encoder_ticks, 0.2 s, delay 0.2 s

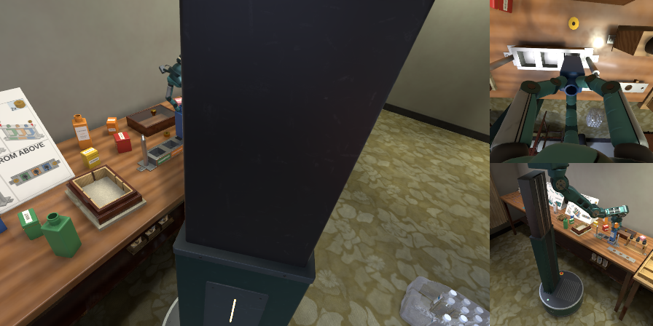R joints -33 40 50 40 -95 87, 459 334 172, -2 0 -100, 62 -78 -1, 18, tips 0 -17 152, 15 9 152, -15 9 152. Torso joints 837. Base. Camera -410 5 634, 79 6 -61, 16 -98 12
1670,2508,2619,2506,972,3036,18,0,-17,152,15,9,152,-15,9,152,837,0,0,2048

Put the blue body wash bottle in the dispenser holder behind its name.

1669,2509,2611,2504,972,3014,3,0,-9,149,5,2,147,-5,2,147,837,0,0,2048
